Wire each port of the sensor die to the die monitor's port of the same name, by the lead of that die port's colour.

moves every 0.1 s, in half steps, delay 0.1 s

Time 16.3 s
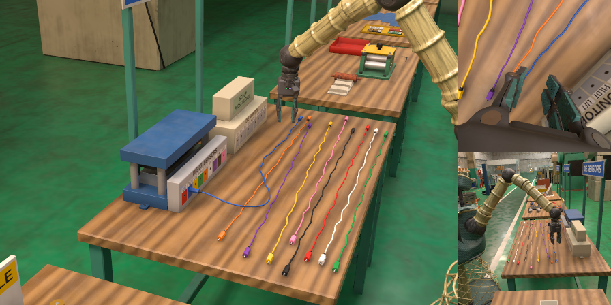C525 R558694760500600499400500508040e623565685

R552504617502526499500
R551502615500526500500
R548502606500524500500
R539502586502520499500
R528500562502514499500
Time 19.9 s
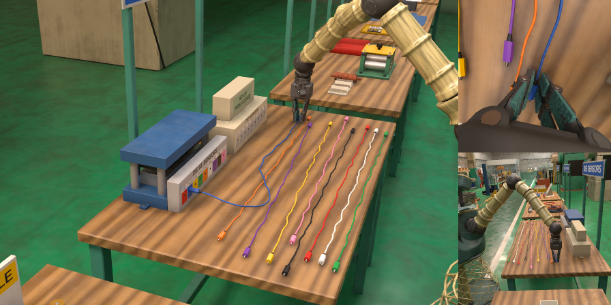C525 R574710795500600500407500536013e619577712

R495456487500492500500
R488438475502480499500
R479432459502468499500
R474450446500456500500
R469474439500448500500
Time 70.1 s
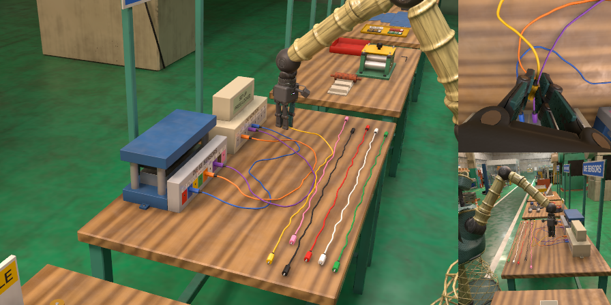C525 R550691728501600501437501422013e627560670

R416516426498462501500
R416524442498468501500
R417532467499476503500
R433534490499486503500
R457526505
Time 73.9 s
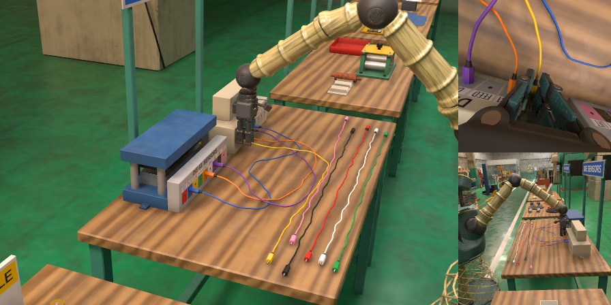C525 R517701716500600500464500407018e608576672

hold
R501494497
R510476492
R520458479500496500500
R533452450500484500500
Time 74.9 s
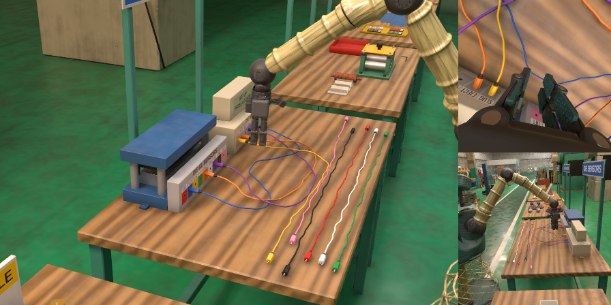C525 R528691690499600500493500400031e622564663

R503504380499466498500e510496451
R500504379500466500500
R502504378500466500500
R501504381500466500500
R498504380497466499500
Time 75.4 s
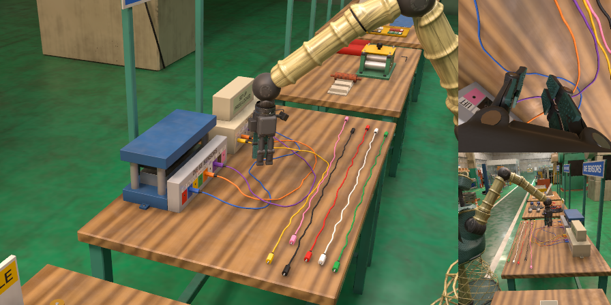C525 R529692657500600501526501404041e626562650

R498504380497468499500
R500504379498466501500
R502504378500466500500
R501504381500468500500e498514453
R501504381498466501500e497516456
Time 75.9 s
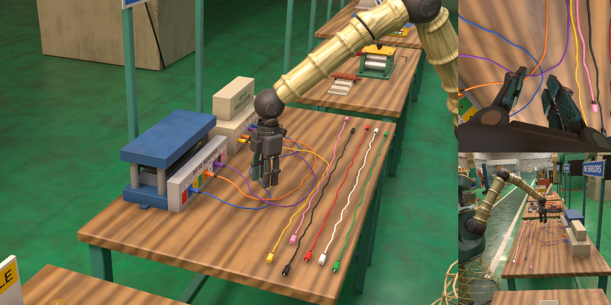C525 R529693623500600501556501417041e626564638

R500504379498466501500
R500504383498468501500
R500504379498466501500
R500506379500466500500
R499504382500466500500
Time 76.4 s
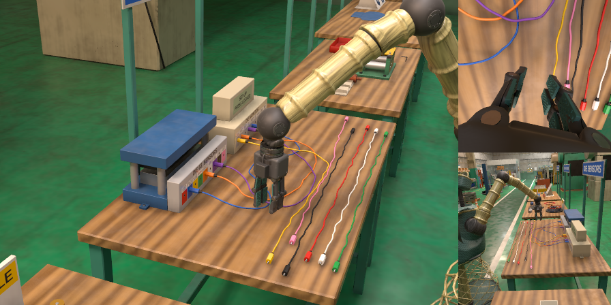C525 R530695590500600501580501440040e625570626

R500504383497468499500
R501504392498470501500e489530457
R501504407498474501500e492528458
R501502428498480501500
R500502457498486501500
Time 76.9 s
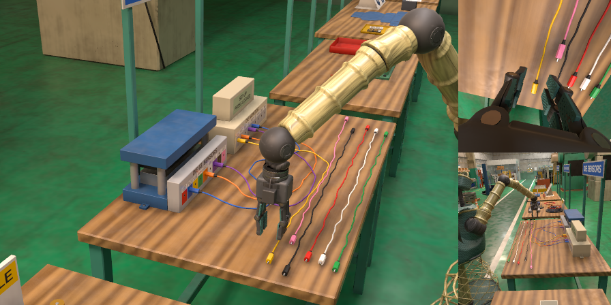C525 R530696560500600501593500464041e622578613

R501500480
hold
hold
hold
hold
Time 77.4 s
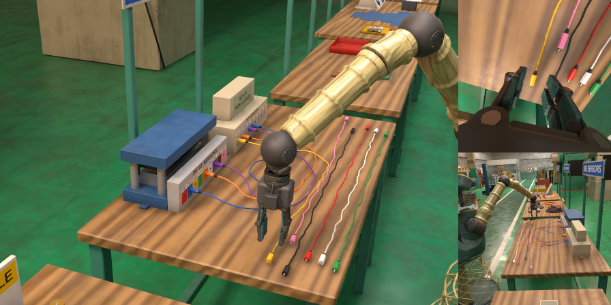C525 R530696556500600500595500468041e621580611

hold
hold
R501500502
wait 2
R500502500500500500488
R500516500
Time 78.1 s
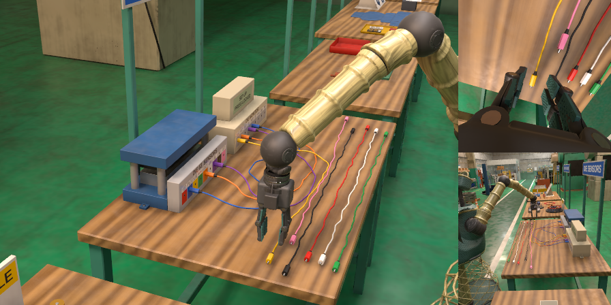C525 R530696556500600500595500468041e621580611

R500534500
R500550500502498499500
R500556500
R499546498
R502530499
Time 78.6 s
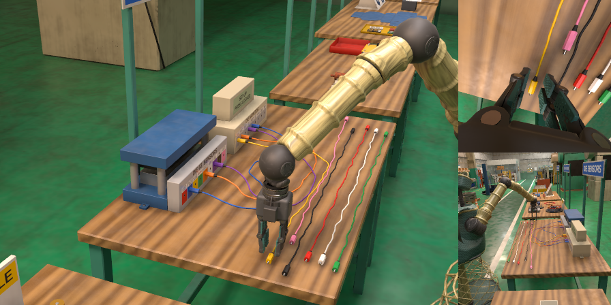C525 R530706557500600501595500469029e618584609

R502512499
hold
R500500500
hold
R500500500498500501472
hold
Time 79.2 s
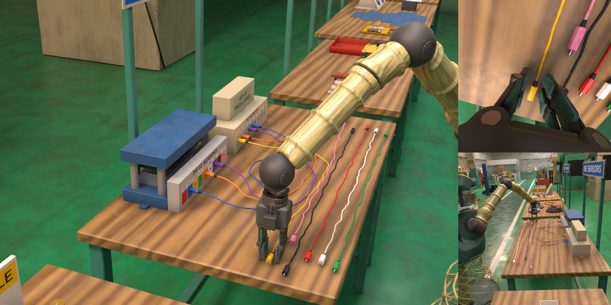C525 R530711556500600500595500469028e616586609

R500498500500500500500
hold
R500496500
R498476505500504500500
R495452513500510500500
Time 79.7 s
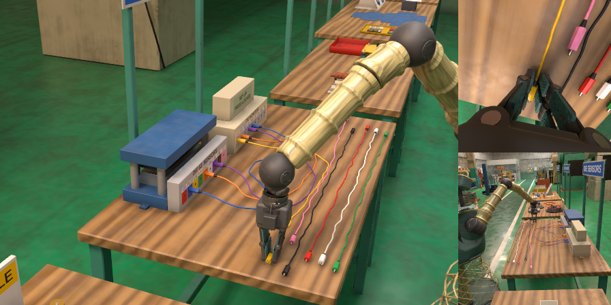C525 R530710556500600500595500469013e616586609

R488434533500522500500
R479434554500534500500
R470458570500546500500
R464484582500554500500
R461496585500558500500e495500509
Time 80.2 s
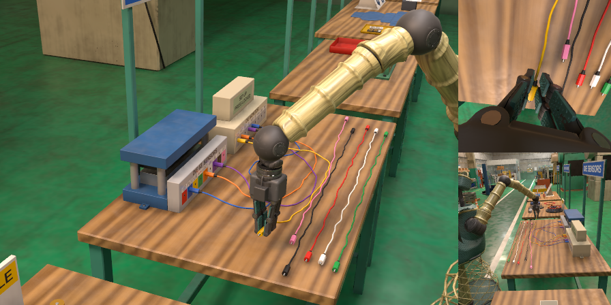C525 R525696568500600500584500445013e620579614

R461496585502558499500e493504505
R464498586502556499500e490506508
R464500586500556500500e487506510
R464500586500558500500
R463498584500556500500
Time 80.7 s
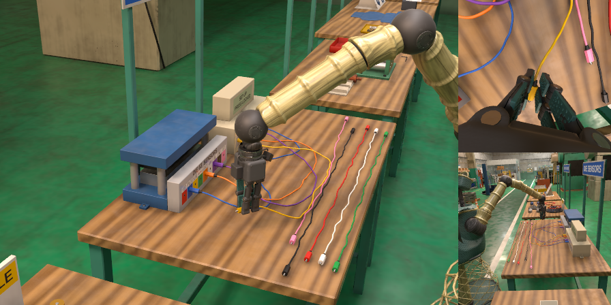C525 R514695592500600500542500409013e617580617

R463498584501556502500
R461498585503558501500
R462498587502556499500
R459504584500554500500
R449514575500544500500
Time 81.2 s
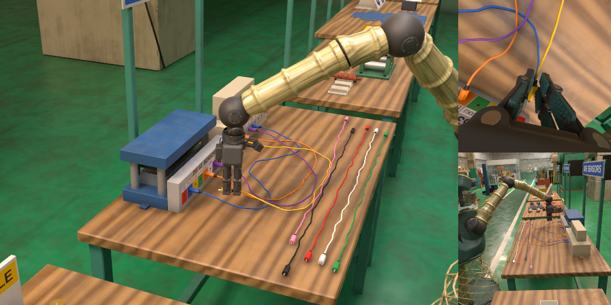C525 R504695615500600500488500401013e611583622

R444526559500530500500
R452530537501516502500
R467522520
R485508506
R496500500
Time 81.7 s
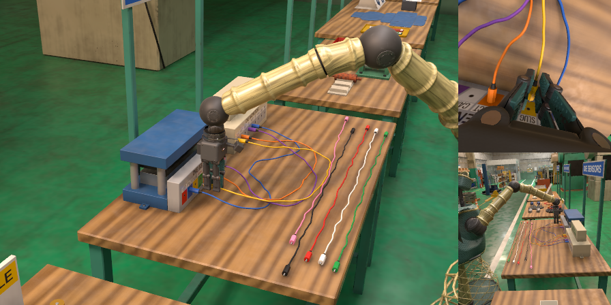C525 R490701630500600500464500407013e600593627

hold
hold
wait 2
R501498497
hold
hold
